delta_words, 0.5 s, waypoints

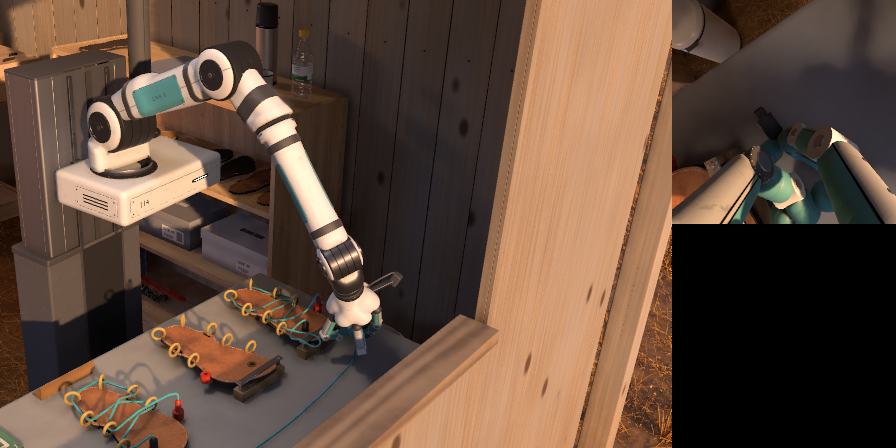R 113 926 1440, 24 89 39, -47 46 -76, 37, tips 0 26 106, 7 -3 146, 16 22 108, -16 22 108, -7 -4 146. Base. Camera 975, 3 43 90, 100 -7 0

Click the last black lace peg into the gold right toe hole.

R left 58 up 54 near 35 tipnear 19 ccw 6 tipleft 10 close 1t500500501i493500496m500499500r500500500l508501496 B500500500
